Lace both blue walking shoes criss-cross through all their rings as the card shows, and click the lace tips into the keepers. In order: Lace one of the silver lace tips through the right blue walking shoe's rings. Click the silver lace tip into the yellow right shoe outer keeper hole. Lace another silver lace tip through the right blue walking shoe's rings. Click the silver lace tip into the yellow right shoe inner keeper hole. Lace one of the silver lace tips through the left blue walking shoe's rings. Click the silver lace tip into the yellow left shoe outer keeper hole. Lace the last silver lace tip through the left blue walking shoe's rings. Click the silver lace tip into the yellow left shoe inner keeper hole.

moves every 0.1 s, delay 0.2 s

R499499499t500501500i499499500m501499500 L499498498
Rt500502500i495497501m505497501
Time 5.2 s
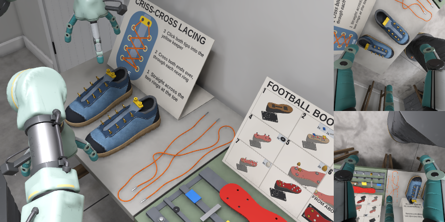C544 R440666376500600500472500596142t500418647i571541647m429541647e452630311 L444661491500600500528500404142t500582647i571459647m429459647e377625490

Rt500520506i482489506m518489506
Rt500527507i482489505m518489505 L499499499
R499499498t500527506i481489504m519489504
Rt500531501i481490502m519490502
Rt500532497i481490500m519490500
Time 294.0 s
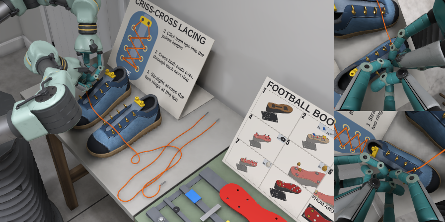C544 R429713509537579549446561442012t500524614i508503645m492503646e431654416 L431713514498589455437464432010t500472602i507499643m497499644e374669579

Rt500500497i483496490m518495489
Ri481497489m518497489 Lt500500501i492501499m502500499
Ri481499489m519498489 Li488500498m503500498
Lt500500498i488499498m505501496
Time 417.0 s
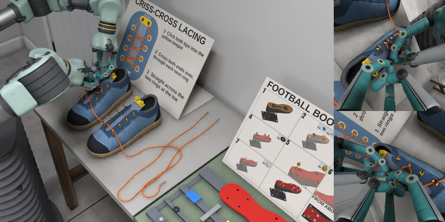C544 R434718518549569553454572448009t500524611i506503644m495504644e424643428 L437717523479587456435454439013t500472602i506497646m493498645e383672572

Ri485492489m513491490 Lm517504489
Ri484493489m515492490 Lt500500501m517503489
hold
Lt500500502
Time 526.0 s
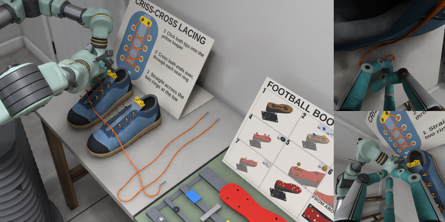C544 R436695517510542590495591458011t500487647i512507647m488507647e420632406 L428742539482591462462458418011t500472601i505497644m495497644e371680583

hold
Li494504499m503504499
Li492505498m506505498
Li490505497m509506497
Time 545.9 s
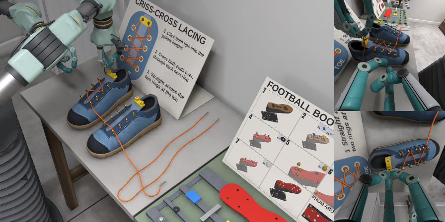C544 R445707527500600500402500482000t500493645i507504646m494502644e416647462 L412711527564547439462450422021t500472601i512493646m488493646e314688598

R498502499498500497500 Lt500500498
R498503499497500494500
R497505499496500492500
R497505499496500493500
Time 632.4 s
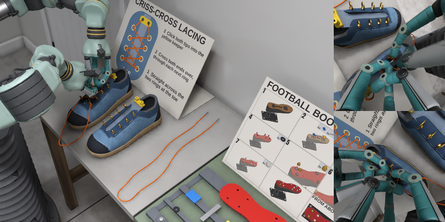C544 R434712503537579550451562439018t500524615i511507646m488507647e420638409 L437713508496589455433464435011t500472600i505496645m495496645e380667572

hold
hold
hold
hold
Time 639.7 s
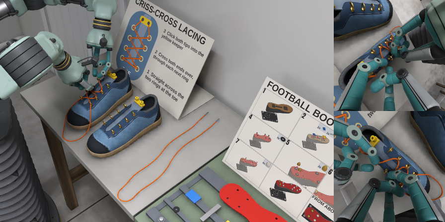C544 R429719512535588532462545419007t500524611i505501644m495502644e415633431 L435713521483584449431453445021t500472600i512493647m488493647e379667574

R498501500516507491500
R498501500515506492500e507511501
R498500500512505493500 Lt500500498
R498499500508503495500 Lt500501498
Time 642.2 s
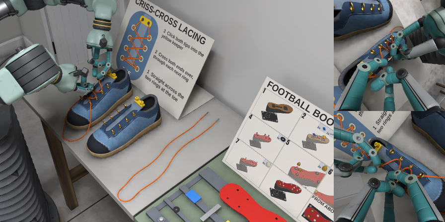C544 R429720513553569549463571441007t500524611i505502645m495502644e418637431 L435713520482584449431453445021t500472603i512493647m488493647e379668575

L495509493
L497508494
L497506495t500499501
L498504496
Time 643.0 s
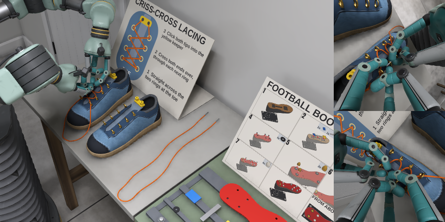C544 R429720513553569549463571441007t500524611i505502645m495502644e418637431 L433719517482584449430453446021t500471602i512494647m488493647e379671576

Li501498501
hold
Lm509506496
Li487506494
Lt500500501
Lm511506495
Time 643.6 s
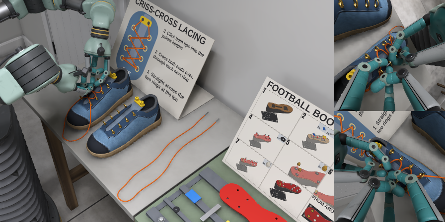C544 R429720513553569549463571441007t500524611i505502645m495502644e418637431 L433719517482584449430453446019t500472600i512494647m490494646e379671576

Lt500499502m514506493
Lm515504492
Ri494500497m505499497 Li493502497m517504491
Ri492499495m508498495 Lt500500498m518503489
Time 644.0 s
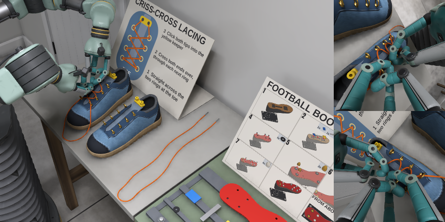C544 R429720513553569549463571441007t500524611i505502645m495502644e418637431 L433719517482584449430453446010t500472602i505498644m494499644e379671576

Rt500500501i489499493m510497493 Lm519502489
Rt500500502i487499492m513496492 Lt500501498m518501489
Rt500500502i484498490m515495490 Lm519500489
Ri482498489m517495489 Lm519499489
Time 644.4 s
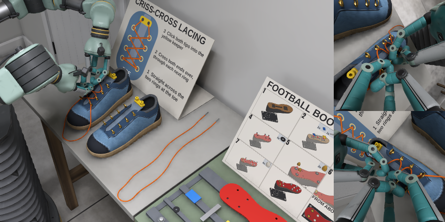C544 R429720513553569549463571441008t500524611i506502644m495502644e418637431 L433719517482584449430453446010t500472601i506499645m496499644e379671576

Lt500500501
Lm517501489
hold
Rt500500498i496499498m504499498
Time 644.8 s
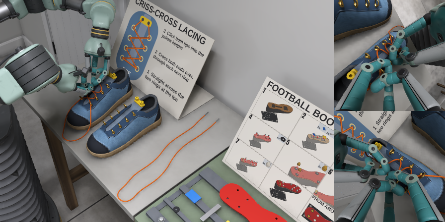C544 R430720513553569549463571441008t500524613i506502644m495502644e418637431 L433719517482584449430453446011t500472600i507498645m498496644e379671575

Ri498500500m502500500
Rt500500499i508505501m492506501
Rt500500501i507505500m493505500
Ri508505500m493505500
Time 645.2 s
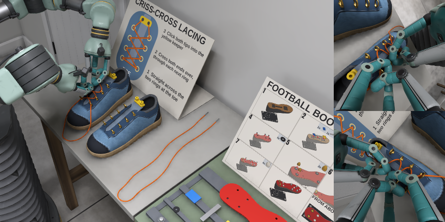C544 R429720513553569549463571441008t500524612i506502644m494502644e418637431 L433719517482584449430453446011t500472601i508498645m498495644e379671575

Rt500500502i503502501m496503501
Rt500500501i500500502m499501502 Lm495507500
Rt500500498m501500502 Lm491510501
Lt500500501m495506501
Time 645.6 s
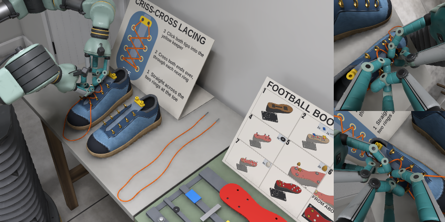C544 R429719513553569549463571441019t500524613i513507644m487506644e418637431 L433719517482584449430453446013t500472601i509500646m502494642e379671576

Lm502502499
Lm505499498
hold
Rt500500501 Lt500500498
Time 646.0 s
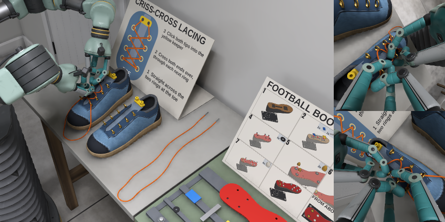C544 R430720513553569549463571441019t500524611i512507646m488507647e418637431 L433719517482584449430453446011t500472602i505500644m492500645e379671576

hold
Rt500500502
Rt500500502
Rt500500502 Li507493503m496494502
Rt500500502 Lt500500501
Li508492503
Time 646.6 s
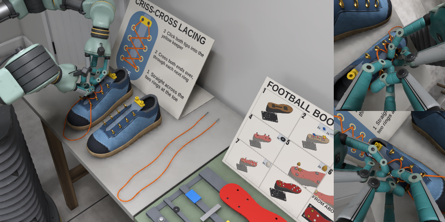C544 R429720513553569549463571441019t500524613i512507646m488507647e418637431 L433719517482584449430453446011t500472600i504500644m492499645e379671575

Lt500500502i504497501
Li503498501
Li504497501
Lt500500498i504497502
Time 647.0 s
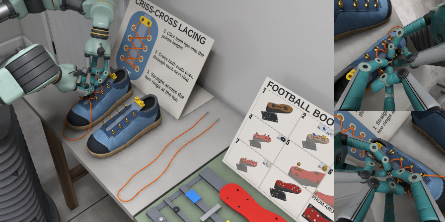C544 R429719513553569549463571441019t500524615i512507646m488507647e418637431 L432719517482584449430453446020t500472601i511494646m489494646e379671575

Li503496502
hold
Li501496502
Li500496502
Lt500500501i499496502
Li498496501
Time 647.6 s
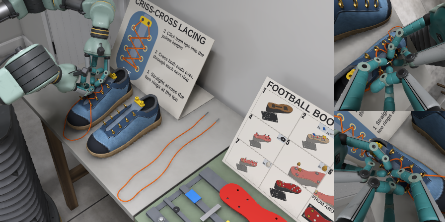C544 R429719513553569549463571441019t500524615i512507646m488507647e418637431 L432719517482584449430453446021t500472600i513493647m489493646e379671576

Lt500500502i498495500
Li498495499
L499499500i499495498
L499497500
L499493501t500500498i501496499
L500490502i503497501
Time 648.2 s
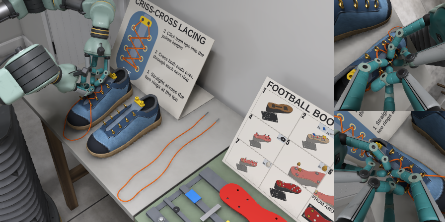C544 R429720513553569549463571441019t500524615i512507646m488507647e418637431 L433719517482584449430453446020t500472602i510493646m489493646e379671575

L501487504i503501502
L503487506i501503501
L504487507
L504490506t500500501i499502500
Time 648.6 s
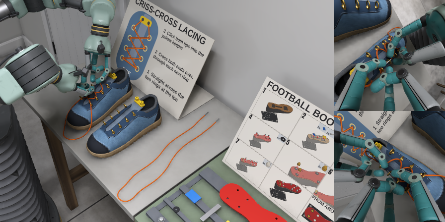C544 R430720513553569549463571441019t500524615i512507646m488507647e418637431 L433717518482584449430453446022t500472600i512489646m489493646e378670575

L502493503t500500502
hold
hold
L499498499i500501500
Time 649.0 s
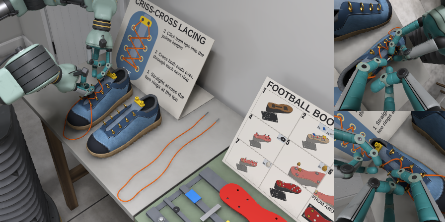C544 R429720513553569549463571441019t500524615i512507646m488507647e418637431 L434713520482584449430453446021t500472601i512492647m489493646e379668574

L499497499t500500498
hold
L499497499
hold
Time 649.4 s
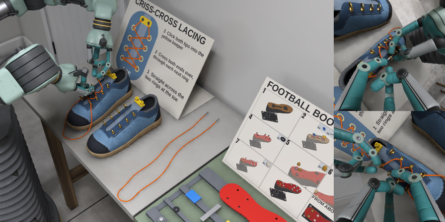C544 R429720513553569549463571441019t500524615i512507646m488507647e418637431 L435713520482584449430453446021t500472602i512493647m489493646e379667574

Lt500500501
hold
Lt500500502
R499499499499501499500
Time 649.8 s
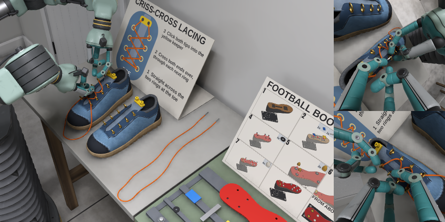C544 R429720513553569549463571441019t500524615i512507646m488507647e418637431 L435713520482584449430453446021t500472601i512493647m489493646e379667574

R498500500497504497500
R497500501494508495500
R496501502492511492500 Lt500500498
R496501503491512492500
R497502502493510493500 Lt500500498
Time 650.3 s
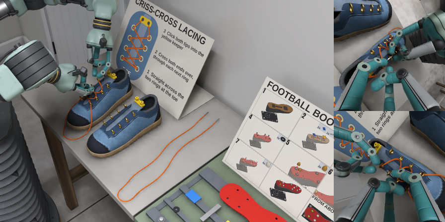C544 R429720513557569545462571440019t500524615i512507646m488507647e416636435 L435713520482584449430453446021t500472603i512493647m489493646e379667574

R499502501495506496500
R501502500 Lt500500501
R501501499499501499500
hold
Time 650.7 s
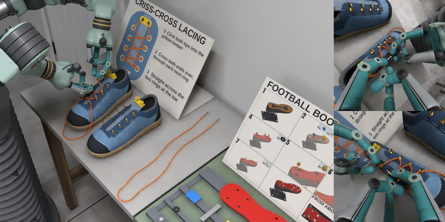C544 R429721514566567533461568438019t500524615i512507646m488507647e410633447 L434713521482584449430453446021t500472600i512493647m489493646e379667574

Lt500500501
R499499499i500501501
hold
Lt500500498
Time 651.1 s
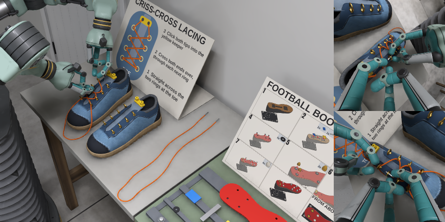C544 R429721514567567531461568438018t500524615i512506646m488507647e410634448 L435713520482584449430453446021t500472602i512493647m489493646e379667574

Rm508495498
Ri487493494m510494496
hold
Lt500500501
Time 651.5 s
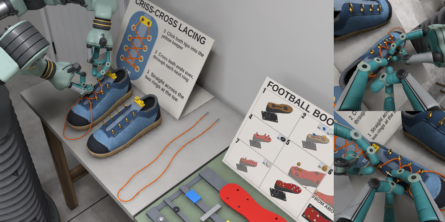C544 R429721514567567531461568438015t500524615i511506647m491505646e410634448 L435713520482584449430453446021t500472600i512493647m489493646e379667574

hold
Ri493498497m505500498 Lt500500502
Rt500500497
Rt500500496
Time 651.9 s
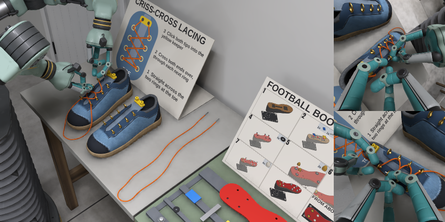C544 R429721514567567531461568438009t500524615i505502644m493501645e410634448 L435713520482584449430453446021t500472601i512493647m489493646e379667574

hold
Lt500500498
hold
Rt500500501
hold
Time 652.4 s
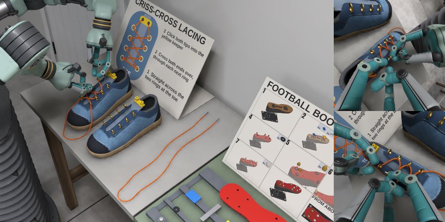C544 R429721514567567531461568438009t500524611i505502645m493501645e410634448 L435713520482584449430453446021t500472601i512493647m489493646e379667574

Rt500500502
Rt500500502 Lt500500501
Rt500500501i505504502m496505502 Lt500500502
Rt500500498i506505502
Rt500500497
Ri504502501
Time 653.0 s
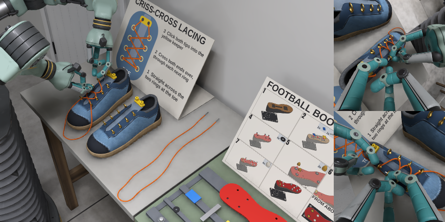C544 R429721514567567531461568438009t500524613i505502645m493501645e410634448 L435713520482584449430453446021t500472601i512493647m489493646e379667574

Rm499501500 Lt500500498
Ri503502501
Rt500500501i504503501
Rt500500502i504503501
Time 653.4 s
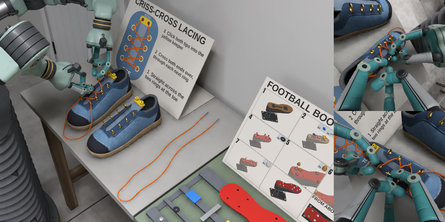C544 R429721514567567531461568438017t500524610i511506646m489506647e410634448 L435713520482584449430453446021t500472602i512493647m489493646e379667574

Ri504504501
Rt500500502 Lt500500501
Rt500500502i502503501 Lt500500502
Ri500502502
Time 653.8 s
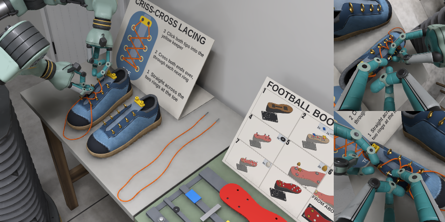C544 R429721514567567531461568438019t500524612i513507646m489506647e410634448 L435713520482584449430453446021t500472600i512493647m489493646e379667574

Ri499502502
Ri498501502
Ri497501501 Lt500500498
hold
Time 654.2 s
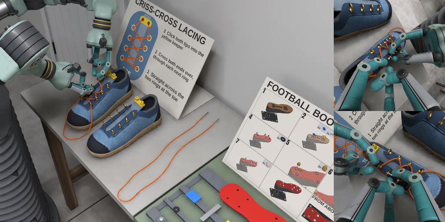C544 R429721514567567531461568438019t500524614i513507647m489506647e410634448 L435713520482584449430453446021t500472602i512493647m489493646e379667574

R500501500500500499500i498501500
R499501500500500498500i500502499
R499502500501501496500i502503499
R499502500501501495500i505504499 Lt500500501
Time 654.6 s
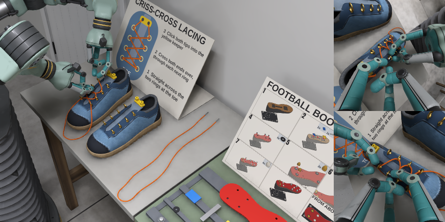C544 R429721513567567531461568438017t500524614i510506647m489506647e410634448 L435713520482584449430453446021t500472600i512493647m489493646e379667574

R498502500501501495500i507505500 Lt500500502
R499501499500501495500i508505501
R499501499500500497500i507505504
Ri502503504
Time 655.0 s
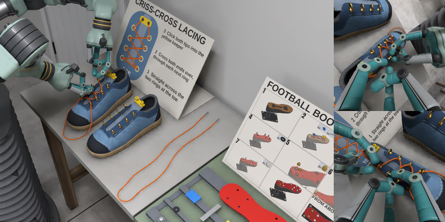C544 R429722514571563531464570439018t500524614i512507644m489506647e408634451 L435713520482584449430453446021t500472601i512493647m489493646e379667574

Ri496500502 Lt500500498
Ri493499501
Ri492500501
Ri495502501
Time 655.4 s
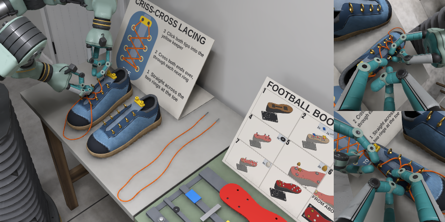C544 R429722514573561530466571439018t500524614i512506646m489506647e407634453 L434712520482584449430453446021t500472602i512493647m489493646e379667574

Ri501506503
Ri507510504m499501501 Lt500500501
Ri509511503m499501500 Lt500500502
Ri508510502
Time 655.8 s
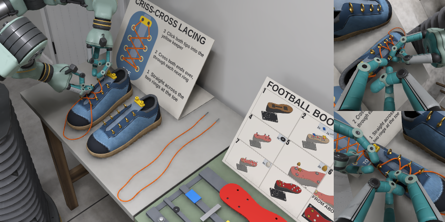C544 R429722514573562530466571439013t500524614i506503646m489506646e407634453 L435713520482584449430453446021t500472600i512493647m489493646e379667574

Ri507510501
Ri509510502
Rt500500497i512511504 Lt500500498
Ri512509506
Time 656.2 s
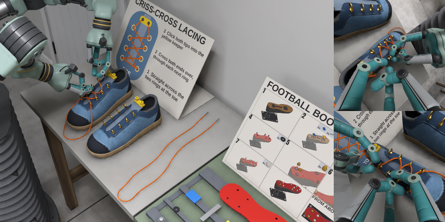C544 R429722514573561531466571439017t500524614i509506645m488507646e407634453 L434713521482584449430453446021t500472602i512493647m489493646e379667574

Ri508505505
Ri504502504
Ri500499503
R502500499500501499500t500500501i498498502 Lt500500501
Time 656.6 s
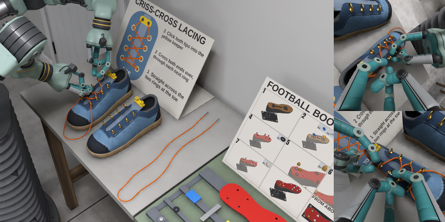C544 R428722514573561531466571439020t500524611i513508645m488507646e407634453 L434712520482584449430453446021t500472600i512493647m489493646e379667574

R501501500499501498500 Lt500500502
R500501501497502496500t500500502i501502503
R499501501495502495500t500500502i504506504m501500500
R499501501495502494500i507510504m501499501
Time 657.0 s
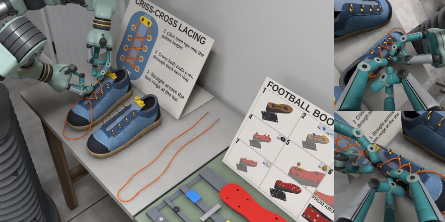C544 R429722514573561530466571439016t500524612i509503646m488507646e407634454 L435713520482584449430453446021t500472601i512493647m489493646e379667574

R500502501496502495500t500499501i509514503 Lt500500498
R501502500497502496500i506514502m500499500
Rt500500499i505515501
Rt500500498i505517502m500501500
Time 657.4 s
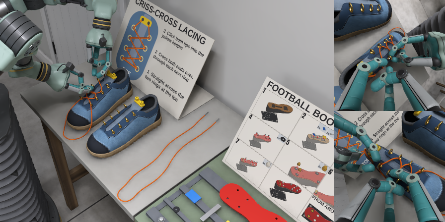C544 R428722514578558525469570436017t500524614i511504647m488507647e403634460 L434712520482584449430453446021t500472602i512493647m489493646e379667574

Ri505518503m500501500
Ri504516504 Lt500500501
Rt500500501i500511504 Lt500500502
Ri497507503
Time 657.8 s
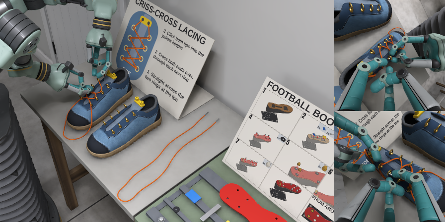C544 R429722515579556524470570435019t500524612i512509645m489507647e402634461 L434712520482584449430453446021t500472600i512493647m489493646e379667574

R500501498t500500502i495504502
R499500498i495503502
R497497497502498503500i498503502 Lt500500498
R496495495505497505500i501503503m499500500e510496482
